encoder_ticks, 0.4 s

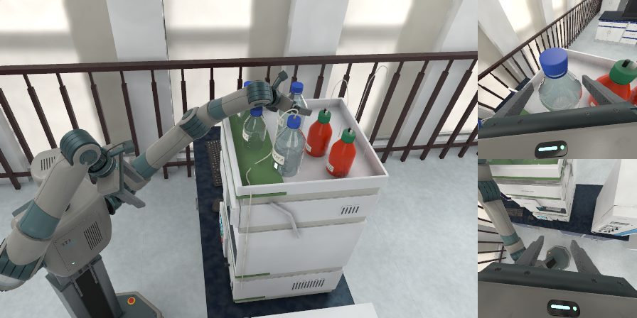R joints 140 2 -62 51 -54 112 -147, 426 91 1812, 8 43 -90, 72 -64 -25, 70. L joints 148 44 -114 46 -131 105 50, 542 766 1799, 13 82 -56, 99 -16 0, 128. Torso joints 929. Camera 1038 -315 2625, -40 59 -70, 80 60 5
3646,2071,1346,2626,1435,3319,379,70,3734,2546,747,2566,554,3239,2619,128,929

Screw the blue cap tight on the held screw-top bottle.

3647,2067,1345,2622,1434,3320,377,70,3733,2548,747,2567,554,3238,2619,95,929
